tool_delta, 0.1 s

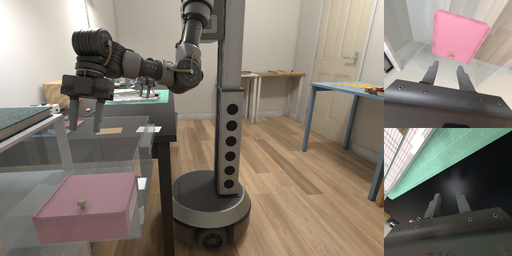R -316 251 1423, -24 97 -2, 95 24 -20, 36. L -266 166 515, -9 93 -35, 99 13 8, 45. Base. Camera 1074, 0 32 95, 100 1 0

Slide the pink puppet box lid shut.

done
